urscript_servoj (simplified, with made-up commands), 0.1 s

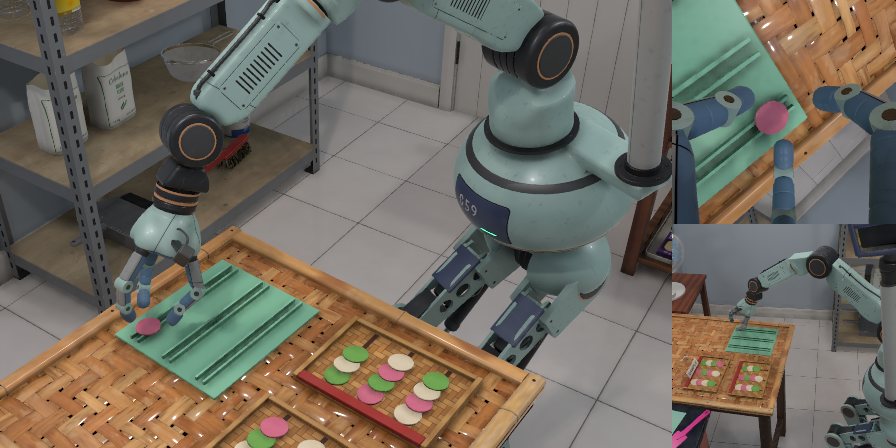R joints -2 40 76 17 28 29, 681 55 74, 42 15 -89, 71 -67 22, 51, tips 0 -34 146, 29 17 146, -29 16 146. Torso joints 172. Base. Camera 929 944 853, -43 -69 -58, -85 53 0
servoj([-0.0275, 0.7063, 1.3280, 0.2951, 0.4925, 0.4990])
rq_move(163)
set_thumb([0.000, -0.034, 0.146])
set_index([0.029, 0.017, 0.146])
set_middle([-0.029, 0.016, 0.146])
set_torso([0.172])
set_base([0.000, 0.000, 0.0000])

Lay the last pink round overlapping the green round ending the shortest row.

servoj([-0.0118, 0.7383, 1.2860, 0.3059, 0.4981, 0.4765])
rq_move(164)
set_base([0.000, 0.000, -0.0001])
